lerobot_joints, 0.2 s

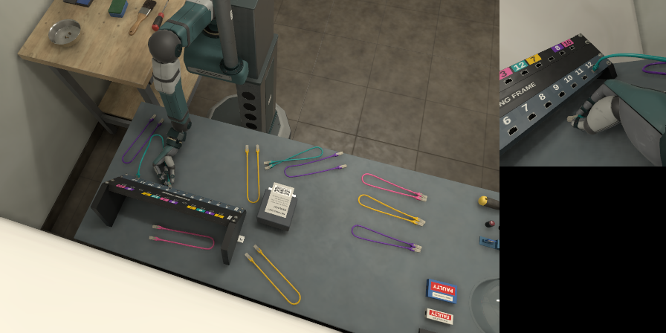R joints -86 64 110 -66 77, 68 621 850, -53 76 -37, 82 57 -1, 1, tips 16 35 125, 16 57 126, 7 44 65. Torso joints 667. Base. Camera -432 933 2090, 16 -34 -93, -95 -30 -5
{"j1.pos": -85.9, "j2.pos": 64.0, "j3.pos": 109.9, "j4.pos": -66.1, "j5.pos": 77.0, "grip.pos": 1, "thumb_x.pos": 15.9, "thumb_y.pos": 34.6, "thumb_z.pos": 125.0, "index_x.pos": 15.8, "index_y.pos": 56.6, "index_z.pos": 126.1, "middle_x.pos": 6.5, "middle_y.pos": 44.2, "middle_z.pos": 64.7, "t1.pos": 666.6, "forward.pos": 0.0, "left.pos": 0.0, "turn_left.pos": 0.0}

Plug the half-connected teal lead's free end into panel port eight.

{"j1.pos": -85.4, "j2.pos": 62.9, "j3.pos": 112.1, "j4.pos": -67.1, "j5.pos": 77.0, "grip.pos": 0, "thumb_x.pos": 16.8, "thumb_y.pos": 51.6, "thumb_z.pos": 119.4, "index_x.pos": 18.8, "index_y.pos": 39.5, "index_z.pos": 119.6, "middle_x.pos": 6.5, "middle_y.pos": 45.2, "middle_z.pos": 63.3, "t1.pos": 666.6, "forward.pos": 0.2, "left.pos": 0.0, "turn_left.pos": 0.0}
